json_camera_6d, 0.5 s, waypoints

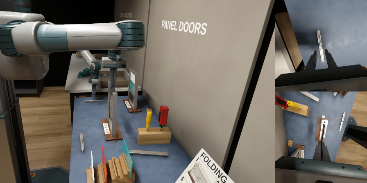R -147 -36 1111, -11 88 45, -96 2 -29, 3. L -369 44 1572, -14 93 33, 27 36 -89, 34. Base. Camera 676, 8 -93 -35
{"right": {"position": [-0.147, -0.036, 1.111], "rotation": [0.264, 0.468, -0.844, -0.958, 0.024, -0.286], "gripper": 0.003}, "left": {"position": [-0.369, 0.044, 1.572], "rotation": [0.951, 0.038, 0.307, 0.274, 0.357, -0.893], "gripper": 0.034}, "base": [0.000, 0.000, 0.000]}

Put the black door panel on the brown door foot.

{"right": {"position": [-0.158, 0.100, 1.163], "rotation": [0.264, 0.471, -0.841, -0.959, 0.033, -0.282], "gripper": 0.000}, "left": {"position": [-0.369, 0.045, 1.572], "rotation": [0.951, 0.038, 0.307, 0.274, 0.358, -0.893], "gripper": 0.034}, "base": [0.000, 0.000, 0.000]}
